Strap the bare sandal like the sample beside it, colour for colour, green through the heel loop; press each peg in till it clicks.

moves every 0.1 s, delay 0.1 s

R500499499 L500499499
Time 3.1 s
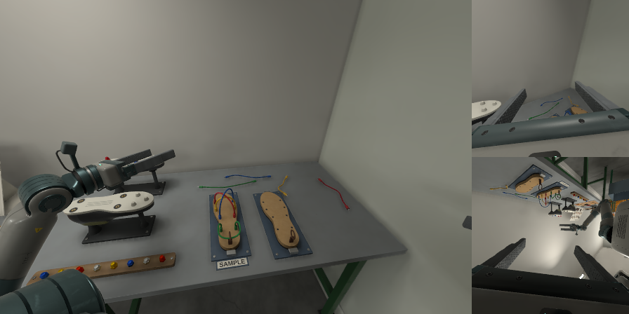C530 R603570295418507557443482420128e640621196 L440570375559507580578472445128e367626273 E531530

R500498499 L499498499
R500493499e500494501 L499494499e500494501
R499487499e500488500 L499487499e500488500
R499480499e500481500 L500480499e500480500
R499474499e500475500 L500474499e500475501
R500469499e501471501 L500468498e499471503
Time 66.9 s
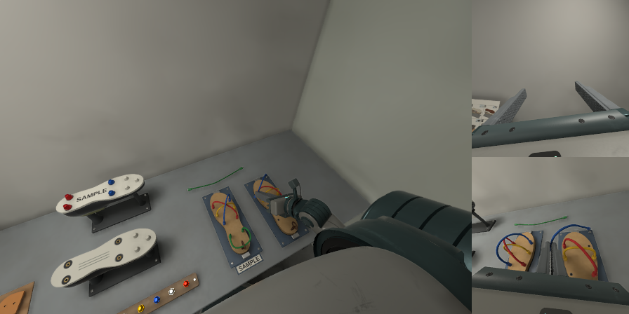C549 R527670343451559564587525543004e614633231 L341562260464507593589472537128e387619144 E473549

R534519487514498484500
R522518492508499490500
R512514497
R506510499
R503506500
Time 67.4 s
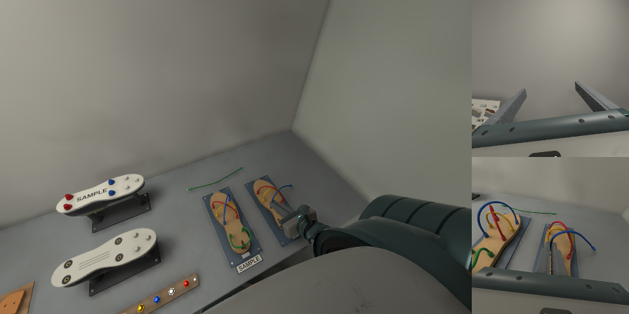C549 R539676338460556573588500548004e615628220 L341562260464507593589472537128e388619144 E473549

hold
hold
hold
hold
hold
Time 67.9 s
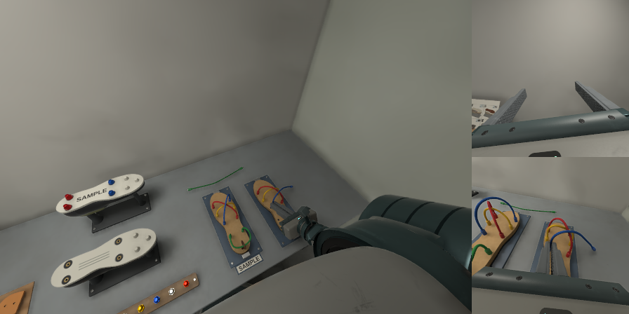C549 R539678338460556573588500548004e614628220 L341562260464507593589472537128e388619144 E473549

R500500501
R500500502
hold
R500500501
hold
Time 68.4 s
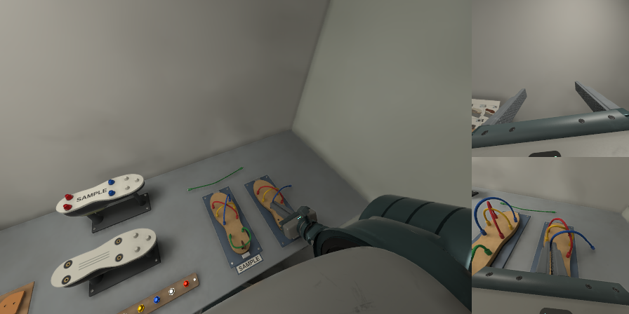C549 R539678338460556573588500548004e614628220 L341562260464507593589472537128e388619144 E473549

hold
R500502500503500498500
R500505500506500496500
R500507500506500496500
R500508500
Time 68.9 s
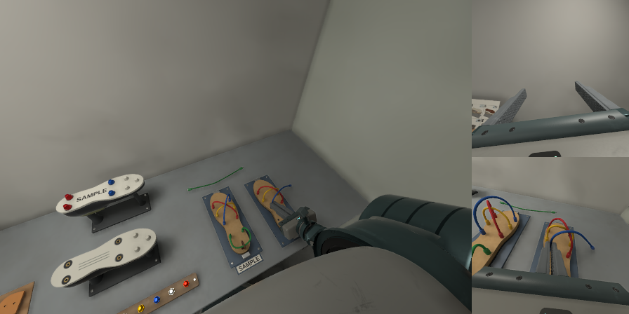C549 R539679338461554575588496548004e611630218 L341562260464507593589472537128e387619144 E473549

R500509500
R501510500
R502513499
R503516498
R503518498
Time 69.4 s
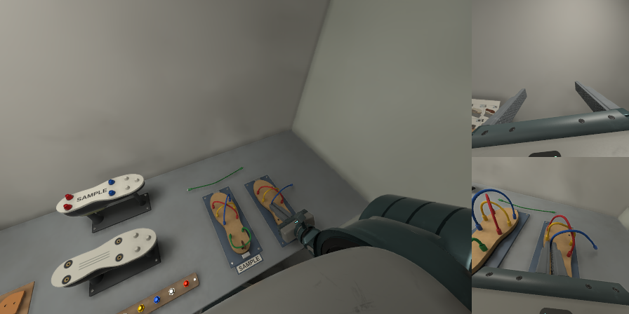C549 R539681338462551577588494548004e609630217 L341562260464507593589472537128e388619144 E473549

R504518498
hold
R503512500
R502505501
R501499502
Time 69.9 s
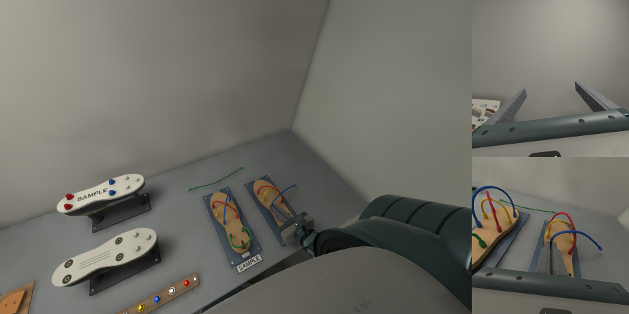C549 R539683338461550578588494548004e609630216 L341562260464507593589471537128e388619144 E473549

R500497503
hold
hold
hold
hold
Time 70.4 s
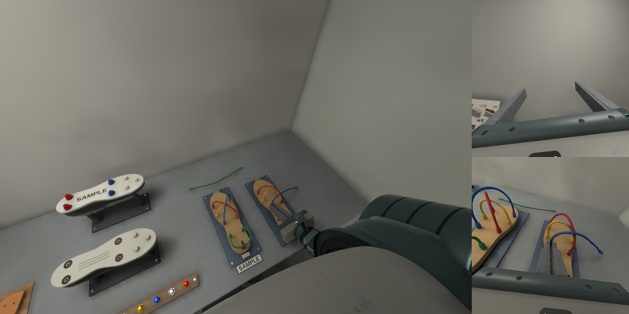C549 R539682338462553576588494548004e609630217 L341562260464507593589472537128e387619144 E473549

R501501501499500500517
hold
hold
hold
hold
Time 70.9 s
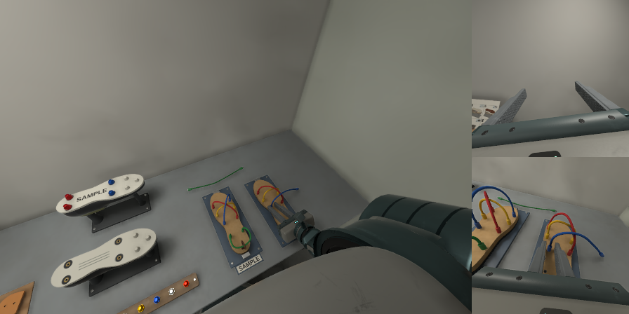C549 R539682338462553576588494548021e610631217 L341562260464507593589472537128e388619144 E473549

hold
hold
hold
hold
hold
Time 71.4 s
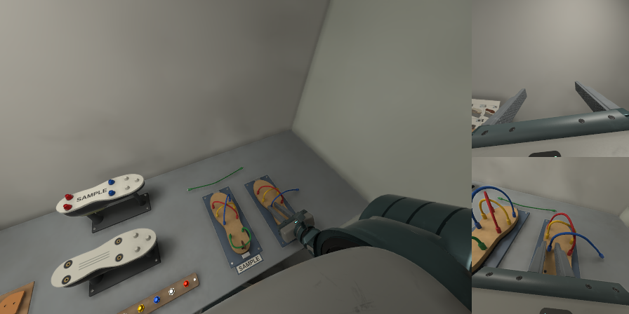C549 R539682338462553576588494548021e610631217 L341562260464507593589472537128e388619144 E473549

hold
hold
hold
hold
hold
